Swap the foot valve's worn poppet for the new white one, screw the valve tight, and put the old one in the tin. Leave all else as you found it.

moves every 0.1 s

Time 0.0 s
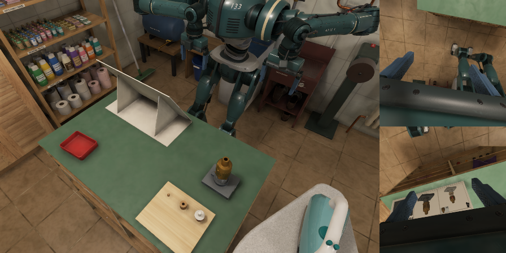C548 R508642475500600500576500434110e450595523 L584633423499600500424500565110e654583451

hold
B500501500
B501504500
B502507501
B502511501
B503514501
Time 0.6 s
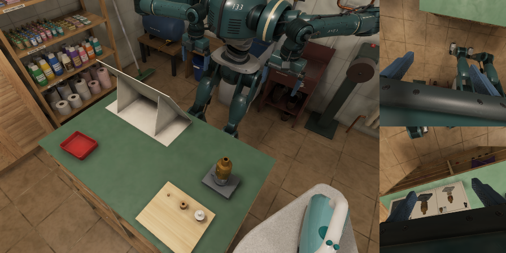C548 R510642472500600500576500435110e452595520 L586633421499600499424500565110e656583448

B504517502
B504521502
B505524502
B505526502
B506528503
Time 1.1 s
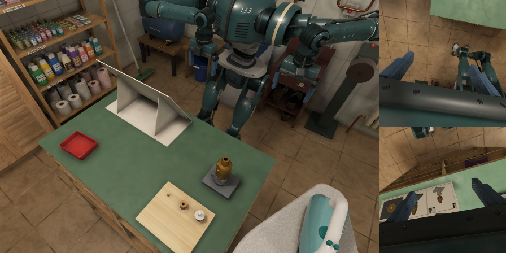C548 R518642462500600500576500435110e460595510 L595633411499600499423500564110e665583439

B506531503
B507533503
B507534503
B507535503
B508537503
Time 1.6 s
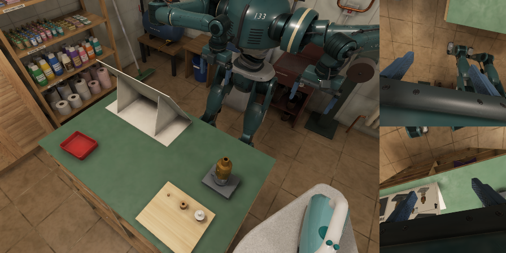C548 R530642447500600500577500436110e472595494 L608633397499600499423500563110e678583426

B508538504
B508538504
B508538503
B508537503
B507537503
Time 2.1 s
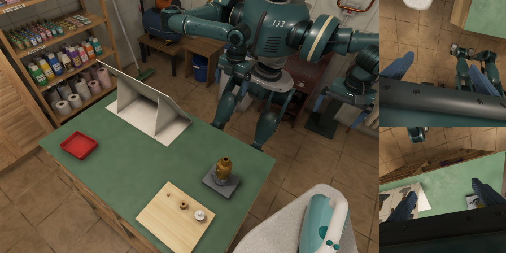C548 R545642429500600500578500437110e486595475 L623633380499600499422500562110e692583410

B507536503
B507534503
B507533504
B507531503
B506529503
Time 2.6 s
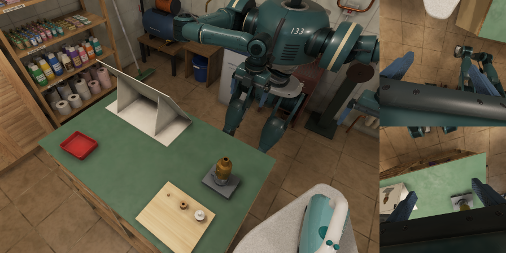C548 R558642413500600500579500438110e499595459 L637633366499600499421500561110e706583397

B505526502
B505524502
B504521502
B504518502
B503514501
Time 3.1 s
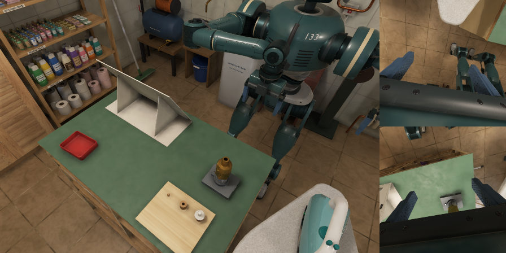C548 R568642403500600500579500439110e507595448 L647633356499600500421500561110e715583387

B502511501
B502508501
hold
hold
hold
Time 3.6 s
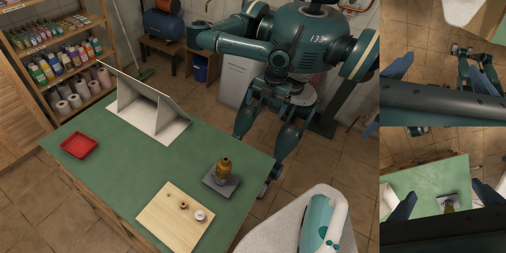C548 R570642400500600500579500439110e510595445 L649633353499600500420500561110e718583385

hold
hold
R496501494500509500500 L492503497500500500496
R490503489500519500494 L483506494500500500486e486490487
R485505483500528500500 L474509490e475468487
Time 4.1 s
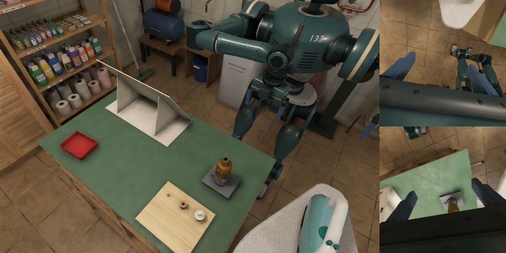C548 R569642399500600500573500432110e510595445 L647634353499600499420500561104e715581382

R483506480500535500494 L467510488500500500485e465459485
R480506477500541500500 L461512486e457466480
R477507472500546500496 L455514483500500501487
R476508470500549500500 L451516482
R475508470499551501495 L450516482499500501487
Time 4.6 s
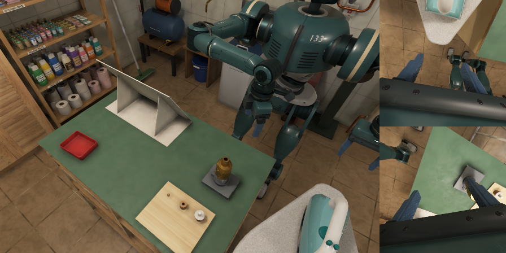C548 R556646384501600501495501400095e511596444 L623642344500600500421500561074e689564371

R475508470499551501500 L451516482499500500500e448501477
R476507470499551500496 L451516482500500500488e452512477
R476508471499550500500 L453515482e455514481
R476510471500550501496 L456514484499499501496e458513486
R478512473500549501500 L465511487e468513490
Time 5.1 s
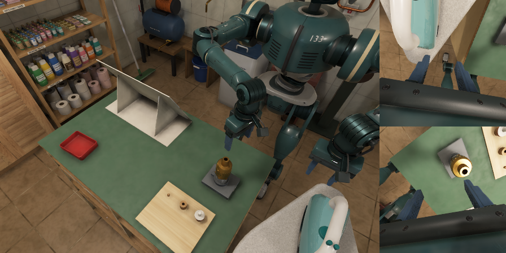C548 R542651368500600501414501449082e517598438 L596650336501600500420500561050e661569360

R481515477499546501500 L476507490
R485514482499537501500 L487503494
R490510487499525501500 L495500498
R495506493499514500500
R498502498499505500503
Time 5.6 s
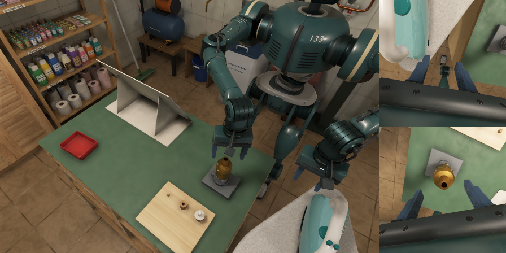C548 R535657359500600500400500508082e523601433 L589652333500600500420500560050e655571358

hold
R500500500500500500495
hold
hold
hold
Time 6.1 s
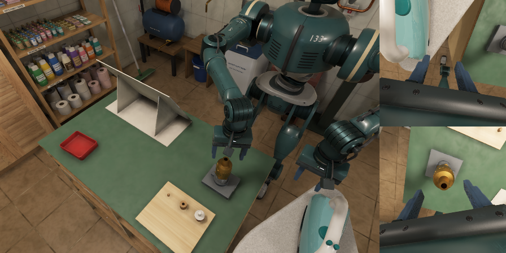C548 R535657359500600500400500508080e523601433 L589652333500600500420500560050e655571358

L509500503
R500500500500501500500 L520500506
R499503500500509501500 L532500510
R499507501500520501497 L542500513
R499512501500532500507 L549500515
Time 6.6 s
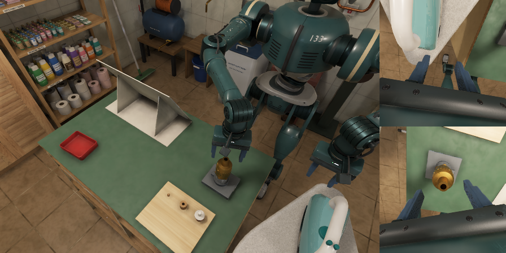C548 R535659359500600500403499524077e523602433 L603652337500600499420500560050e669570360

R499515500499543500500 L552500516501500500500
R500517500499549500500 L553502517
R500517501500552500496 L552506518
R500517500500553500500 L551510519
R500517500499551500500 L548514519e554545522
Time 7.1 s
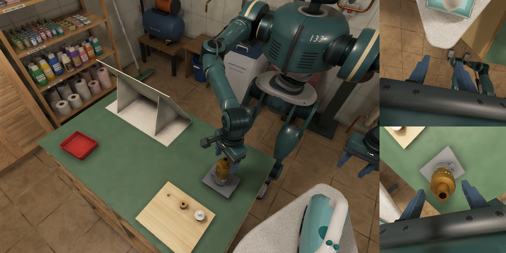C548 R534668359500600500461500592073e523606433 L632655346499600499420500560050e700579370

R500513500499539500497 L536514515e540548518
R500508500500527500500 L523512511e527545514
R500507500500522500500 L518510509
R500507500500521500500 L517510508500501499500e514574515
R500508500500523500500 L519512509e507573520
